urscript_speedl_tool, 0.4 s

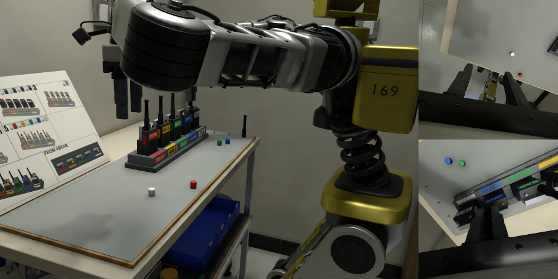R -55 202 1189, 0 100 0, -53 0 -85, 14. L -148 141 668, 0 100 0, 20 0 98, 54. Base. Camera 1180, 1 28 96, 100 -4 0

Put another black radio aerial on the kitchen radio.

speedl(in_tool([-0.021, 0.065, 0.006, -0.01, -0.01, -0.66]), a=5) # right
rq_move(255) # right
speedl(in_tool([0.000, 0.000, 0.000, 0.00, 0.00, 0.00]), a=5) # left
rq_move(129) # left
set_base([0.000, 0.000, 0.000])
